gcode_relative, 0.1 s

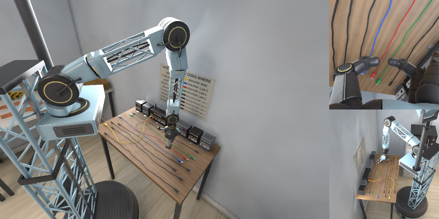R 586 94 67, 6 7 -100, 54 84 9, 18, tips 0 -22 158, 30 124 157, 0 20 160, -30 122 159. Base. Camera 322 -640 881, 22 81 -55, 97 -23 5

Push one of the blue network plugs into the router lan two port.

G91 G1 X6.4 Y-23.1 Z-0.5 A-0.2 B0.5 C-4.5 S18.6
